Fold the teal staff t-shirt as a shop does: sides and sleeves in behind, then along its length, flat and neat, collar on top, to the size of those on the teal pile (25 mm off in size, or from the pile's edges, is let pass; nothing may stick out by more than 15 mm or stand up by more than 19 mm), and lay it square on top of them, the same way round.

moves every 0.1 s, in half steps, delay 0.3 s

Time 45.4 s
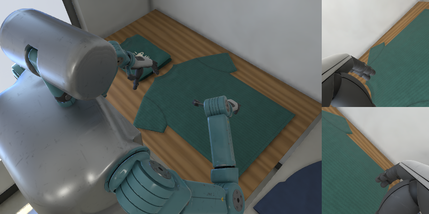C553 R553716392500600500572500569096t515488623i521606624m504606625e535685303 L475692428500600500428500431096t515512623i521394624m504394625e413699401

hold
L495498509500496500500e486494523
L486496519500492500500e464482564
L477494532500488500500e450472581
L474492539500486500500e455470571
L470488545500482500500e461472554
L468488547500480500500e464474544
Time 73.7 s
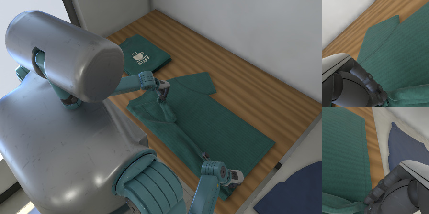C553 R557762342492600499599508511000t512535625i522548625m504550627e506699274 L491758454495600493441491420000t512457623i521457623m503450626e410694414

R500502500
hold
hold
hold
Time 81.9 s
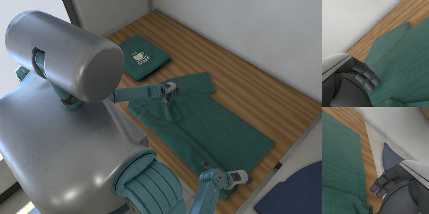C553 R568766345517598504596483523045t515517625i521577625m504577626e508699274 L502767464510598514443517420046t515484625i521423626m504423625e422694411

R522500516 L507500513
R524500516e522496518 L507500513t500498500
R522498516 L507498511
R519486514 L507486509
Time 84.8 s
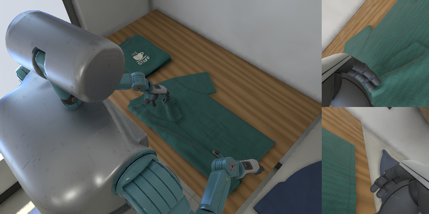C553 R578760353517598504596483523046t515517625i521577625m504577626e515698281 L485763451494600496415493448045t515483625i521423626m504423625e401688423

L502512504
L502510502
hold
L502500500502498500500
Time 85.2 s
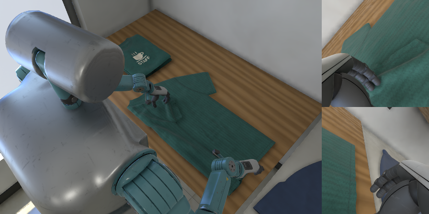C553 R578760353517598504596483523046t515517625i521577625m504577626e515698281 L486765452494600496415493448045t515483625i521423626m504423625e403689423

L508482501502492498500
L514464503502484496500
L517454504504480496500
L517454504506480495500
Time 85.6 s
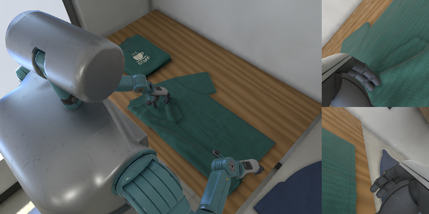C553 R578760353517598504596483523046t515517625i521577625m504577626e515698281 L486766452494600497416493447045t515483625i521423626m504423625e404689422

L518454504506482495500
L517456504504482496500e504500498
L510470503502488496500
hold
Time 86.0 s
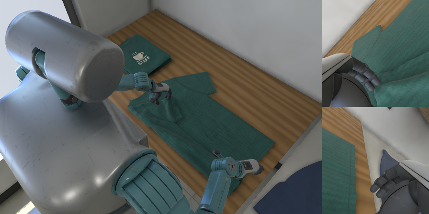C553 R578760353517598504596483523046t515517625i521577625m504577626e515698281 L490757453498600499423498436045t515483625i521423626m504423625e403690420

hold
hold
hold
R500498500 L502500498
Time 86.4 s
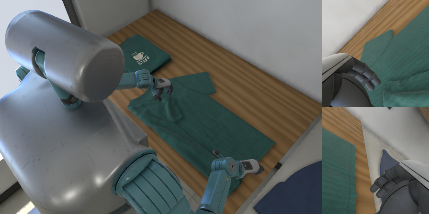C553 R578760353517598504596483523046t515517625i521577625m504577626e515698281 L492752454500600500428500431045t515483625i521423626m504423625e404690421

Re504508496 Le498508504
Re505516491 Le497514506
Re505520491 Le495520509
Re505522491 Le495520509
Re505526491 L500498502e495524511
Re505530491 Le495528511
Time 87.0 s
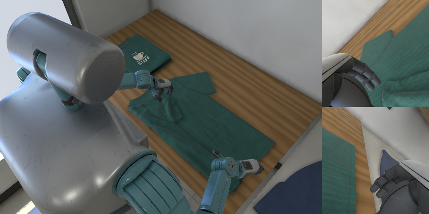C553 R578760353517598504596482523046t515517625i521577625m504577626e516701280 L492752453500600500428500431045t515483625i521423626m504423625e403693422

R500498500e507534491 L500498500e495530513
Re509536491 Le495532515
Re509538491 Le495534515
Re509538493 Le497536514
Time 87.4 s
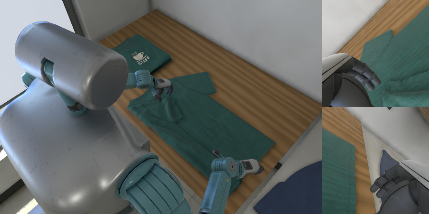C553 R578760353517598504596482523046t515517625i521577625m504577626e517707278 L492752453500600500428500431045t515483625i521423626m504423625e402698424

Re512538495 Le500534516
Re512538495 Le500534516
Re512538497 Le502536516
Re512540499 Le504536516
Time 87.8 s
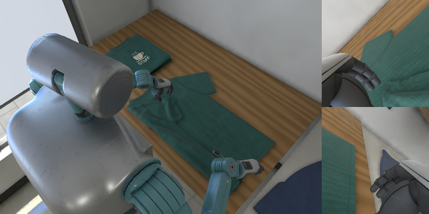C553 R578760353517598504596483523046t515517625i521577625m504577626e519715276 L492752453500600500428500431045t515483625i521423626m504423625e401705427

Re512540499 Le504536516
Re512540501 Le504536516
Re514540501 Le506534518
Re514540503 Le508534517
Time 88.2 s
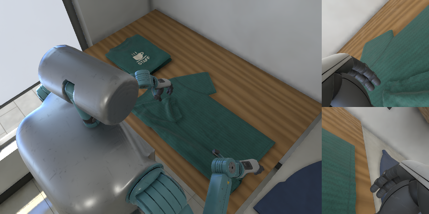C553 R578760353517598504596483523046t515517625i521577625m504577626e521723276 L492752453500600500428500431045t515483625i521423626m504423625e401713430

Re514538503 Le508534517
R500502500e513534505 Le508530515
Re510526503 L500502500e507524511
Re508520503 Le507518509
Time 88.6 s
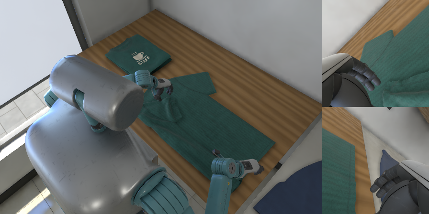C553 R578759353517598504596483523046t515517625i521577625m504577626e524731276 L492752453500600500428500431045t515483625i521423626m504423625e402720433

Re506516503 Le505514508
R500502500
Re504508502 L500502500e502508502
hold
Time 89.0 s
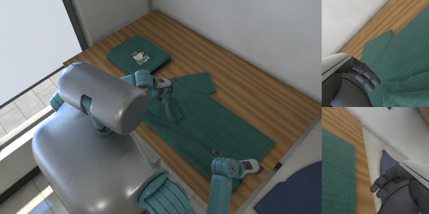C553 R578760353517598504596482523046t515517625i521577625m504577626e526736277 L492752453500600500428500431045t515483625i521423626m504423625e404724435

hold
hold
hold
B502500500
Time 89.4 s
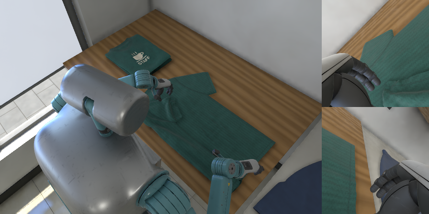C553 R578760353517598504596483523046t515517625i521577625m504577626e527737277 L492752453500600500428500431045t515483625i521423626m504423625e404725436

B511500500
B527500500
B542500499
B551500499
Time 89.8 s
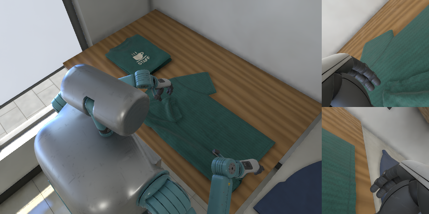C553 R579759354517598504596482523046t515517625i521577625m504577626e528737278 L494751455501600500428501431045t515483625i521423626m504423625e405725437

B553500500
B548500500
B538500499
B523500499
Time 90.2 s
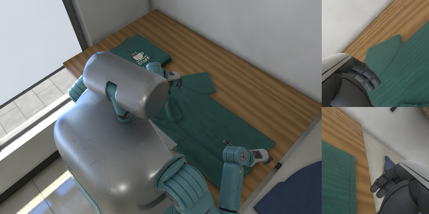C553 R594760368517598504596483523046t515517625i521577625m504577626e542737292 L508752469500600500428500431045t515483625i521423626m504423625e420725451

hold
hold
hold
hold
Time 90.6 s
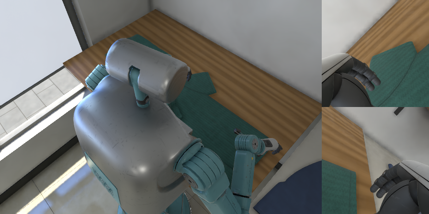C553 R602760376517599504596483523046t515517625i521577625m504577626e551737300 L517752477500600500428500431045t515483625i521423626m504423625e428725459

hold
hold
hold
hold
